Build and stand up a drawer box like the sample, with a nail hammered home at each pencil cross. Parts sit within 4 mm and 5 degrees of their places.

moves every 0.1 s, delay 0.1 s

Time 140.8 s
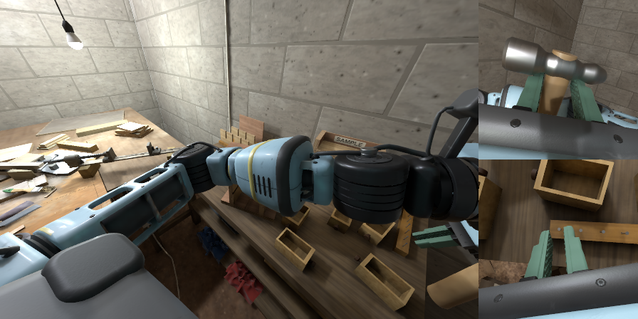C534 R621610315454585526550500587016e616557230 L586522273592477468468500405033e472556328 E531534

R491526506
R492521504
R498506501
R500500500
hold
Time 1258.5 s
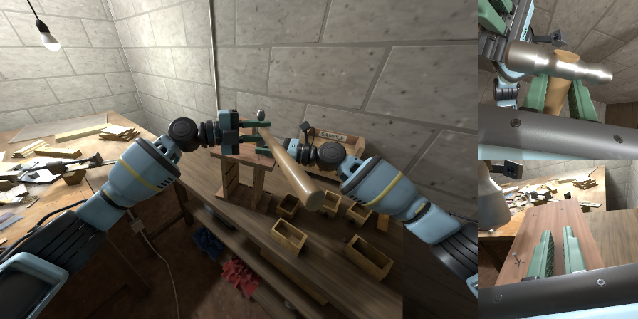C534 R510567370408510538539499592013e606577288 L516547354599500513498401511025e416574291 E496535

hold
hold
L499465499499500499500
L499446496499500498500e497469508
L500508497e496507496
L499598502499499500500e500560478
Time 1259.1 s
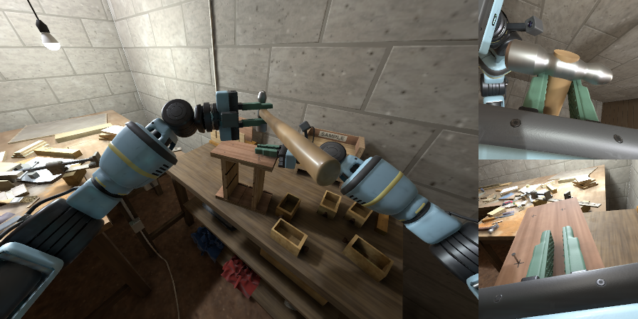C534 R510568370408510538539499592013e605577289 L516538353599499513497401510025e415570293 E496535

L499561504e501539487
L500442501499500499500e499466512
L502428501e497452517
L501521499e499511495
L499593504e503557480
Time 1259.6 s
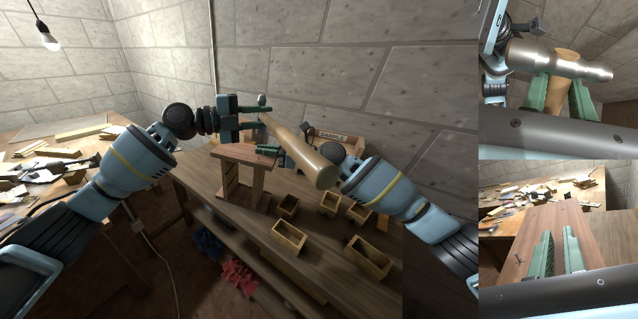C534 R510568370408510538539499592013e605578289 L516544353599499514498401511025e415574292 E496535

L498517504e501512496
L501418501e498446518
L502456500e498471510
L501569501e502541485
L498577504e502548484
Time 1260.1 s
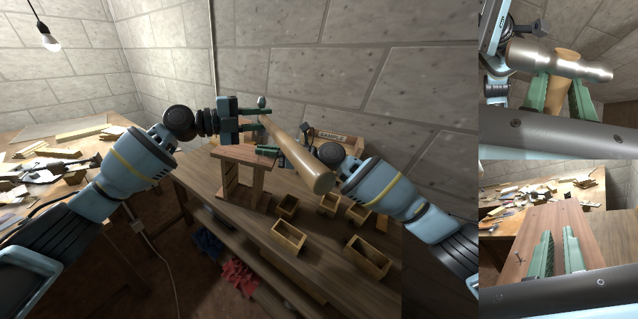C534 R510568371408510538539499592013e605578289 L516551353599499514498401511025e415578291 E496534

L499465502e499480507
L502420500e496445519
L502495498e499496501
L500592503e503556480
L498539505e501526491
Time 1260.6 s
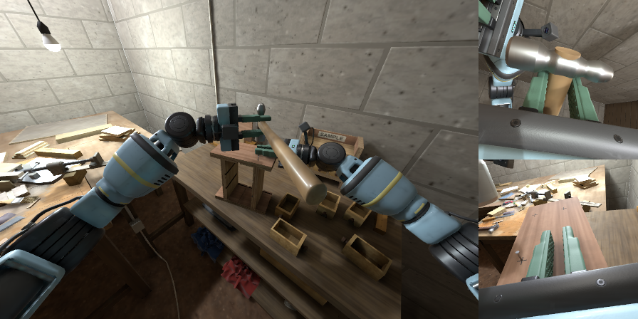C534 R510567370408510538539499592013e605577289 L516556353599499514497401511025e415581289 E496534

L499424501e498453516
L502440500e497460513
L502546499e501527490
L499588504e503555481
L498493504e500497501
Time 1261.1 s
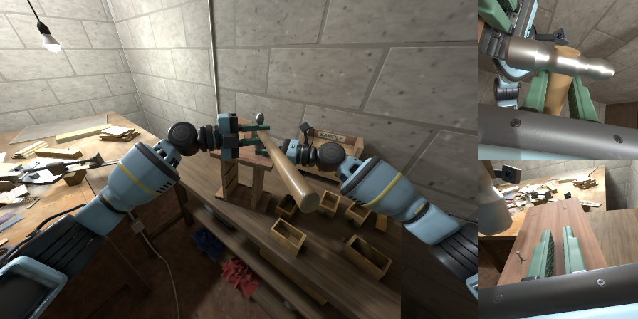C534 R510567370408510539539499592013e606577288 L516556352599497514495401510025e416582288 E496535

L501417501e497444519
L502475499e498483506
L501584501e503551482
L498560504e502539487
L499442502e499465512
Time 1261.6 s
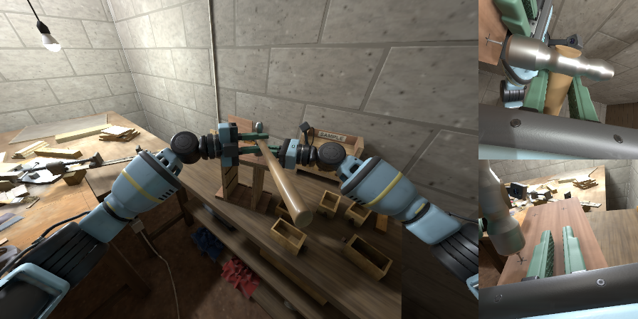C534 R510567370408510538539499592013e606577288 L516556352599497514496401510025e416582288 E496535

L501427501e497452517
L502520499e500511496
L500596503e503558479
L498544504e502528490
L500471502e498480507
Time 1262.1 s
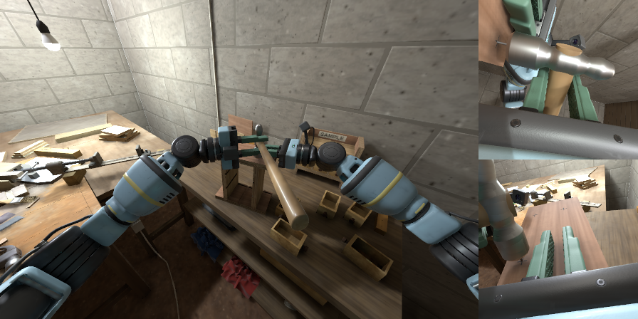C534 R510568370408510538539499592013e606577288 L516556352599497513495401510025e416582288 E496535

L501466502e497476509
L501484500e499489504
hold
hold
hold
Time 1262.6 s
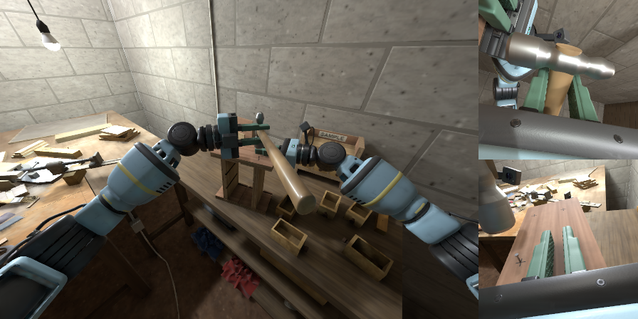C534 R510568370408510538539499592013e606577288 L516548353599498514497401512025e415576290 E496535

hold
L501500501
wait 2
L500495500
L501466498500500501500
L501449496e497465510
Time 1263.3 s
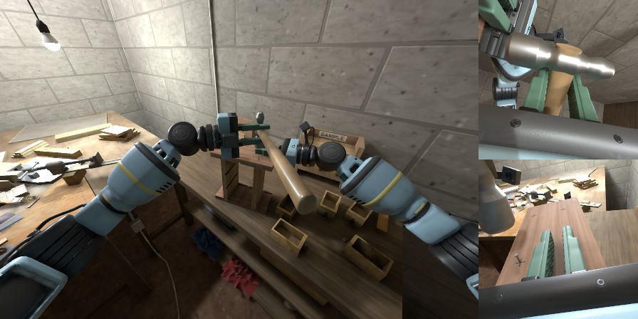C534 R510568370408510538539499592013e606577288 L516546352599499514497401512025e415573292 E496535

L501513497500500501500e496504498
L500598502e501558479
L499560504e502538488
L500442501e500465513
L501428501e498453517
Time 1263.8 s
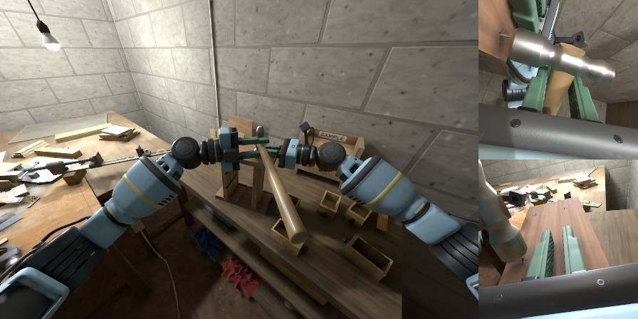C534 R510567370408510538539499592013e606577288 L516553351599499514498401512025e415575291 E496534

L502520499e500511495
L500593503e503556480
L499517503e501511497
L500418501499501501500e499447519
L501457500e498471510
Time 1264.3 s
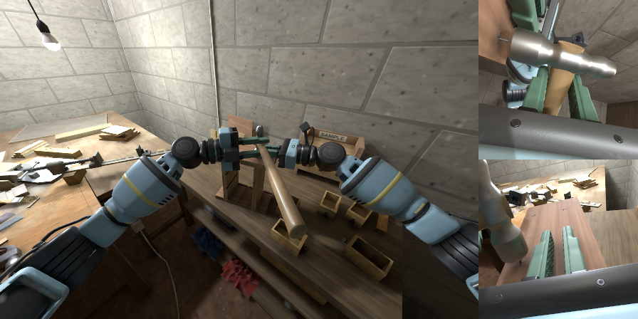C534 R510567370408510538539499592013e606577288 L516548351599499513497401511025e415571292 E496535

L501568501500500501500e501540485
L499577504
L499468502
L501421501e497448517
L502497499e498496500
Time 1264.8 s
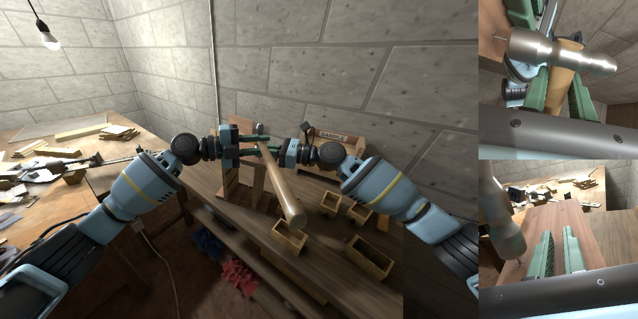C534 R510567370408510538539499592013e606577288 L516542351599499513497401511025e415569292 E496535

L500591502e502554480
L498539504e500526491
L500425501e498454516
L501441501e497460513
L502545500e500526489
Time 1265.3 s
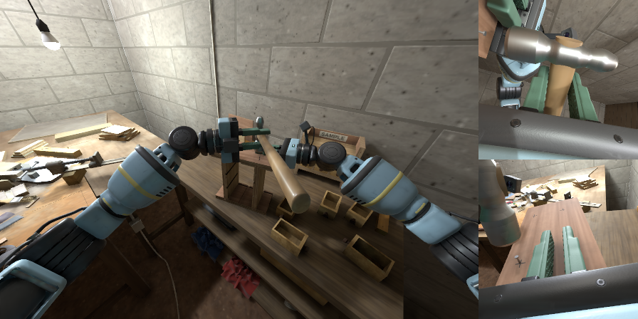C534 R510567370408510538539499592013e606577288 L516537351599499513498401511024e414568292 E496535

L499587504e502555481
L499492502e500497502
L501418500e497445518
L501475499e498483505
L500584502e502551481
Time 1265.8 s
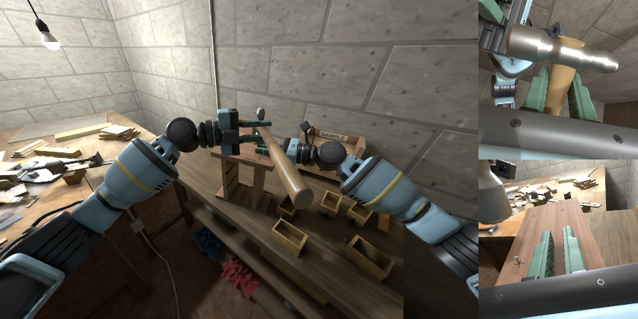C534 R510568370408510538539499592013e605577288 L516536351599500513498401511024e414570292 E496535

L498560505e502539487
L500442502e499465512
L501427501e497452516
L502519499e499511495
L500596503e503559479
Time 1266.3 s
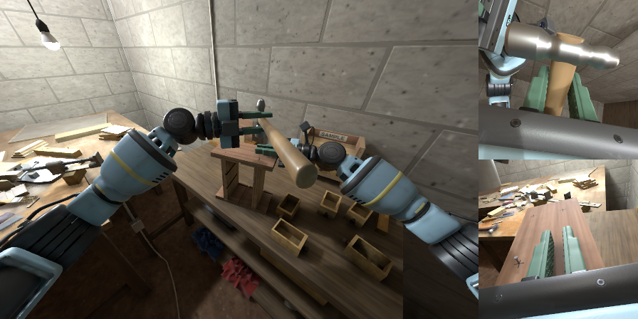C534 R510568371408510538539499592013e605578289 L516539351599501513499401511024e414573292 E496535

L498546503e501529490
L500472501e497481507
L502466501e496475509
L501484500
hold
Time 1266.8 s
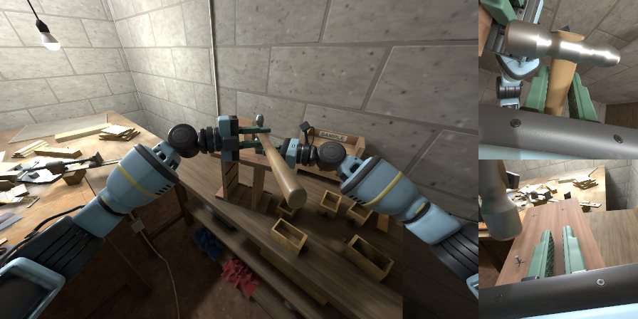C534 R510568370408510538539499592013e605577288 L516548351599501513499401512024e414575291 E496535

hold
hold
L501494500501500499500
L500463496502500498500
L499446491503499497500e494473507
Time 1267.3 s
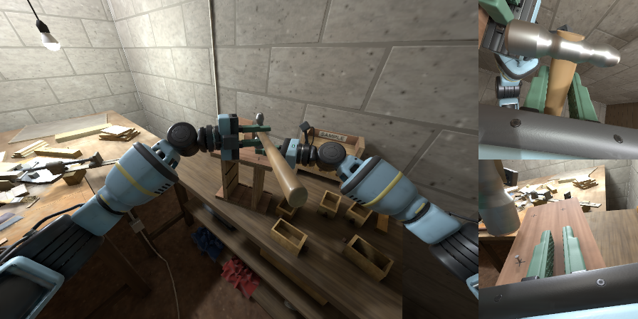C534 R510568370408510538539499592013e606577288 L516546350599499513498401511024e414573291 E496535

L499508494e493508495
L500595501501500499500e500559477
L500569504e503543484
L500456501e499474510
L501416500e503454519
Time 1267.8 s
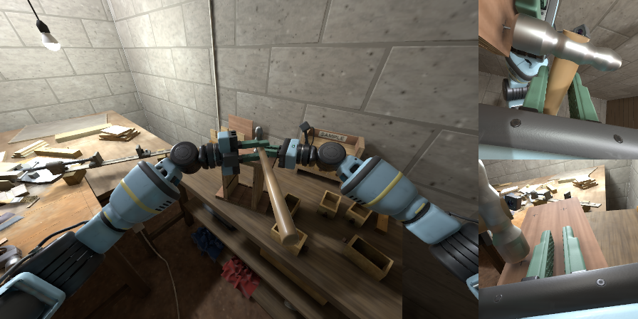C534 R510568370408510538539499592013e606577288 L516555348599496514495400508024e413578289 E496535

L501497499e507508499
L500593504e509562476
L498549505e503533487
L500433501e502465515
L502426500e502459518
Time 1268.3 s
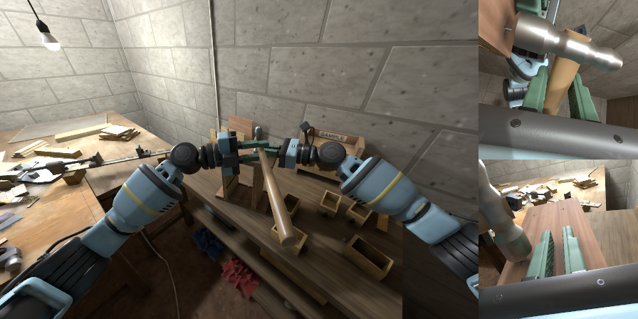C534 R510567370408510538539499592013e606577288 L516552348599496514494400508024e416580289 E496535

L502520499e504516493
L499596504e505560474
L498526504e501518492
L500420500e497450522
L502439499e496461517
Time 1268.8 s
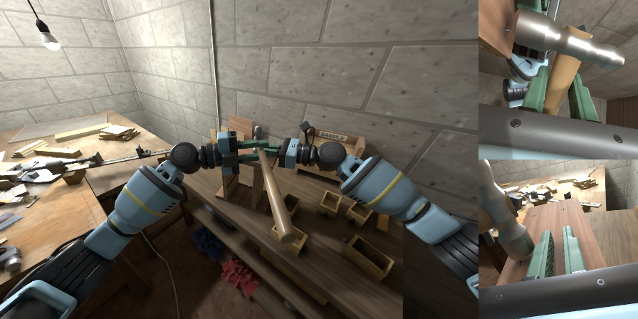C534 R510567370408510538539499592013e606577288 L516549348599495514494401508024e417579289 E496535

L502546500e501527487
L499593505e504557475
L499503503e500503498
L501415500e495444524
L501455499500500501500e496471512
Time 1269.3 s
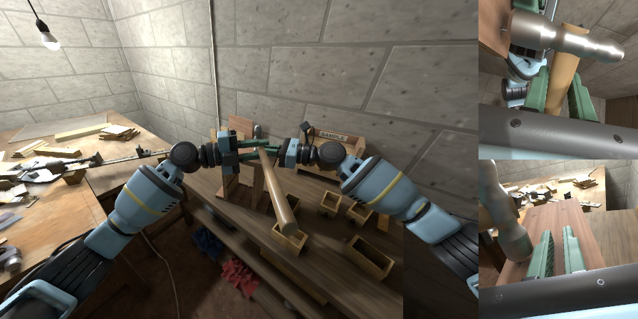C534 R510567370408510538539499592013e606577288 L516547348599495514494401508024e417577290 E496535

L500566502e502539482
L499583505e504551477
L499480502e499489505
L502414499e496445524
L501474498e498484507
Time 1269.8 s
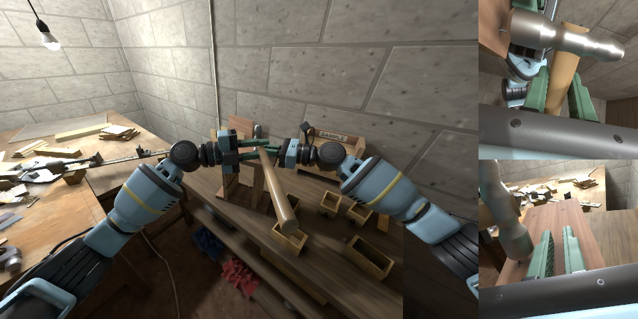C534 R510567370408510538539499592013e606577288 L516544348599495514494401508024e417576290 E496535

L500583502e503549477
L498567505e503542482
L500456502e499475512
L502418500e495447523
L501497499e498497500
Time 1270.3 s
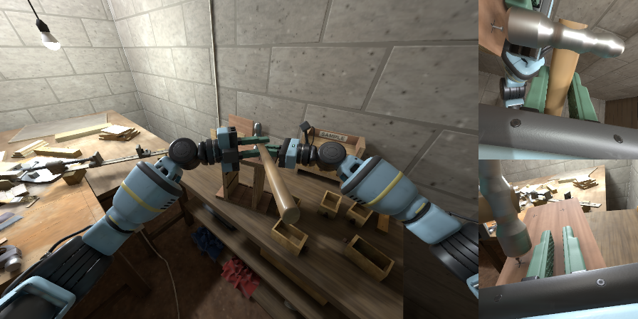C534 R510567370408510538539499592013e606577288 L516541348599495514494401508024e417576291 E496535

L499593504e504555474
L498562504e503539483
L501475500e498487507
L503461499e496474512
L501478499
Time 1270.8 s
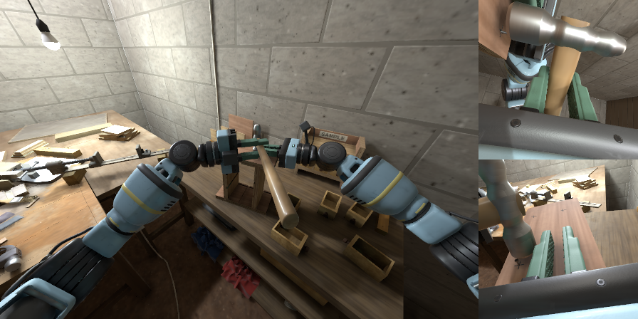C534 R510567370408510538539499592013e606577288 L516550348599496514495400508024e416582288 E496535

L499498502
hold
L500498502
L501490501
L500481500501500500500
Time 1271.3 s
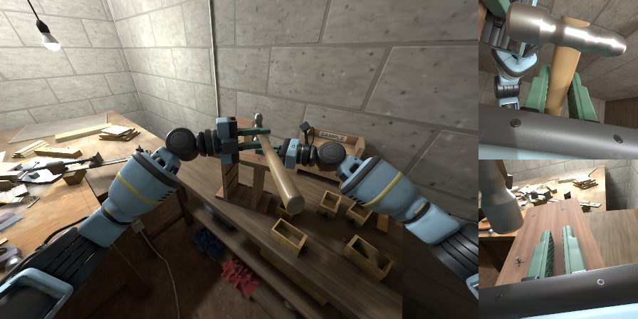C534 R510568370408510538539499592013e606577288 L516548348599496514495400508023e416582288 E496535

L497477498505498502500
L494479497509497504500
L492486495513496505500
L490495495515495506500e481491498
L490500495515494507500
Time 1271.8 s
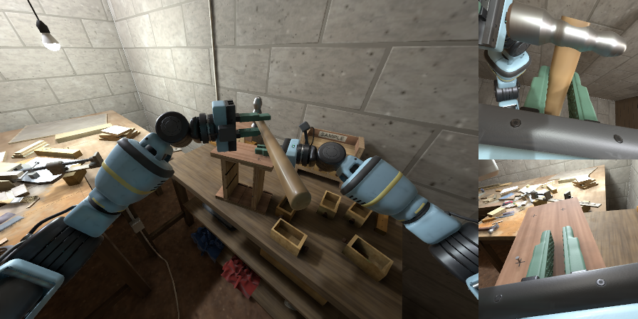C534 R510568370408510538539499592013e606577288 L513538346598500518502400493023e410575289 E496535

L490500495515494507500
L490500494516495507500
L490501494516495507500
L490499494515495507500
L490499495515495506500
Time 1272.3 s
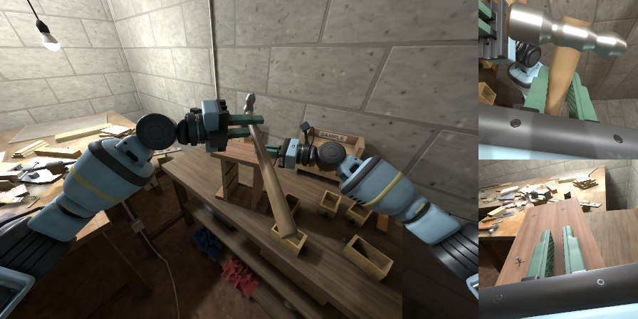C534 R510568370408510538539499592013e606577288 L508538342595507530517408465023e401572287 E496535

L490500495516495507500
L490500495516495507500
L489498494516494507500
L490499494515494507500
L490499495515495507500
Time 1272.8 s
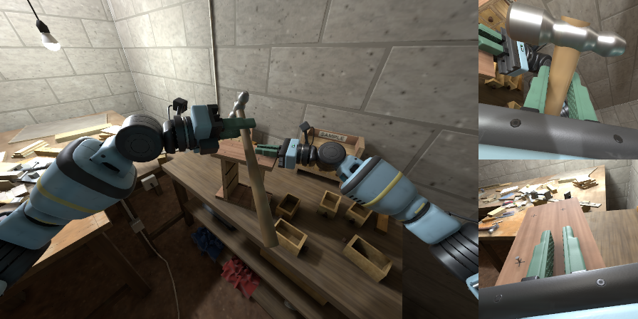C534 R510568370408510538539499592013e606577288 L502537339590508542533425443023e393570283 E496535

L490499495515495507500
L489499495516495507500
L489499494515495507500
L490499494515494507500
L490498495516494507500
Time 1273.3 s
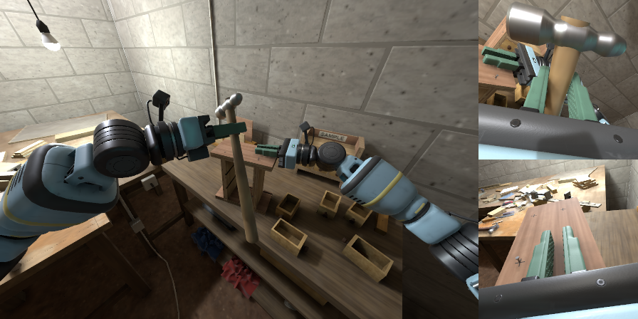C534 R510568370408510538539499592013e606577288 L496537335585507553548450428023e387570279 E496535

L490498495516495507500
L490499495515495507500
L490499494515495506500
L490498494515495506500
L491498495514495506500
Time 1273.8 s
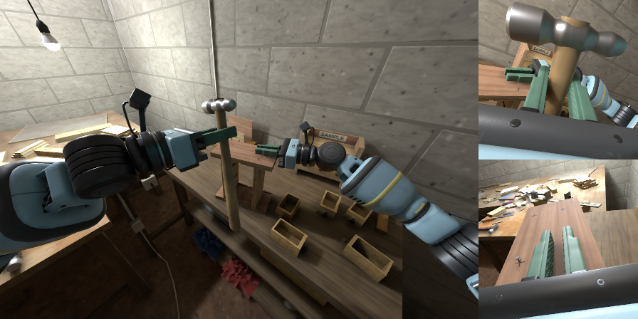C534 R510568370408510538539499592013e606577288 L490536331578500562561479423023e383572275 E496535

L492499496512495506500
L494499497509496504500
L495499498507498503500
L497499500504499502500
hold
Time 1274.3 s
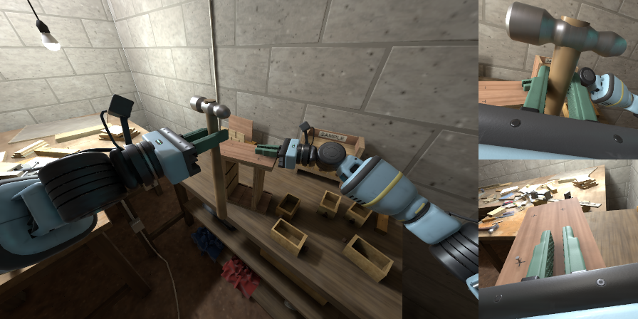C534 R510568370408510538539499592013e606577288 L487535329574495567567499425023e380573272 E496535

hold
hold
L500501502500500500510
L500501502501500500505
hold
hold
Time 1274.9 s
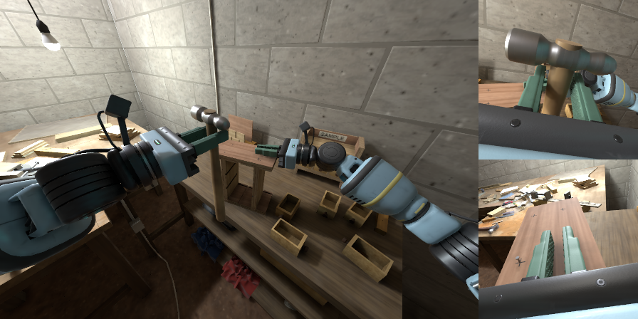C534 R510568370408510538539499592013e606577288 L487536329574494567567500426033e380573272 E496535

hold
hold
hold
hold
hold
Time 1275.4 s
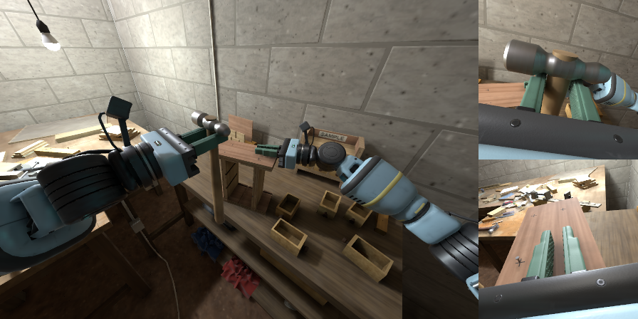C534 R510568370408510538539499592013e606577288 L487535329574494567567500426028e380573272 E496535

hold
L500500501499500501500
L500501501497500503500
L500501501497500504500
hold
